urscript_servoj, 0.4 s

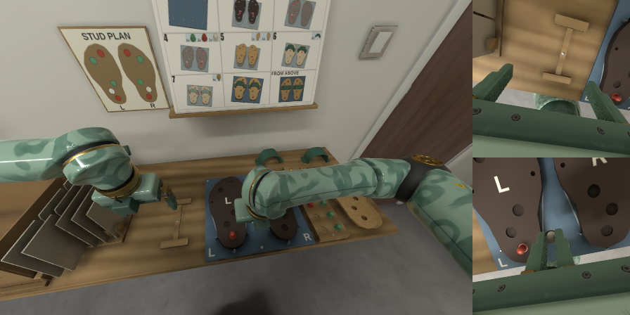R joints 86 24 -91 126 99 -115 -49, 392 -51 73, 25 2 -97, 14 -99 1, 13. L joints 109 59 -100 137 -128 101 56, 386 222 138, 14 1 -99, 15 -99 1, 110. Torso joints 274. Base. Head 0 43. Camera 176 0 507, 74 0 -68, 0 -100 0
servoj([1.4943, 0.4243, -1.5833, 2.1995, 1.7281, -2.0050, -0.8572]) # right
rq_move(225) # right
servoj([1.9084, 1.0261, -1.7495, 2.3978, -2.2355, 1.7661, 0.9766]) # left
rq_move(1) # left
set_torso([0.274])
set_base([0.000, 0.000, 0.0000])
set_head([-0.0004, 0.7425])

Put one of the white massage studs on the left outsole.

servoj([1.4797, 0.1828, -1.6112, 1.9886, 1.6946, -1.9856, -0.8286]) # right
rq_move(255) # right
servoj([1.9080, 1.0248, -1.7486, 2.3977, -2.2349, 1.7656, 0.9779]) # left
rq_move(0) # left
set_head([-0.0024, 0.7432])
